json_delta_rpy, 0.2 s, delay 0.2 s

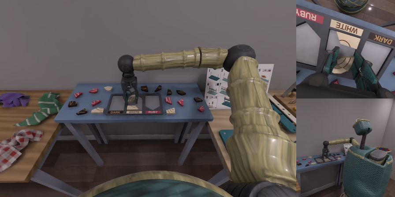R 670 -74 49, 0 0 -100, 27 96 0, 46. Head -16 44. Camera 129 -24 564, 69 -20 -69, -28 -96 0

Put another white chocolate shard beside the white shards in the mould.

{"arm": {"position": {"x": 0.2, "y": 0.5, "z": -2.9}, "grip": 0.37}}
